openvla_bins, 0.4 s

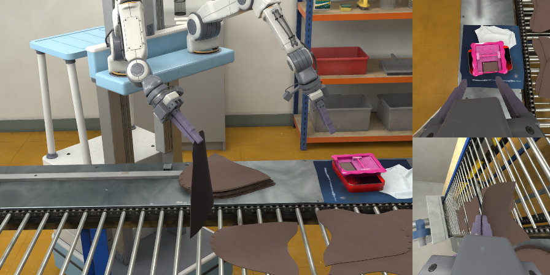R -25 7 1505, 64 75 -17, -50 57 65, 2. L 398 -38 1850, 44 83 35, 6 35 -93, 68. Camera 889, -3 -92 -40

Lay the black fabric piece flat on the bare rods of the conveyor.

103 163 98 129 147 136 0 128 128 128 128 128 128 217
